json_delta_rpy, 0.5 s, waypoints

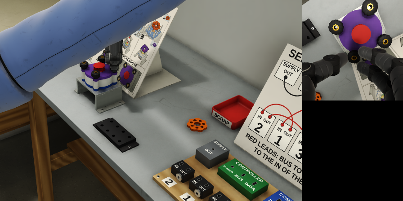R 644 -60 135, 1 0 -100, 63 78 1, 16, tips 0 -20 176, 15 19 178, -15 19 178. Camera -159 -977 832, 60 57 -56, 71 -70 5

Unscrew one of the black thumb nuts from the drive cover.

{"arm": {"position": {"x": -0.7, "y": 1.3, "z": -2.3}, "rotation": {"roll": 0.1, "pitch": 0.4, "yaw": -35.8}, "grip": 0.04, "thumb": {"thumb_x": 0.0, "thumb_y": 4.0, "thumb_z": 0.0}, "index": {"index_x": 0.0, "index_y": -3.4, "index_z": 0.0}, "middle": {"middle_x": 0.0, "middle_y": -4.0, "middle_z": 0.1}}}
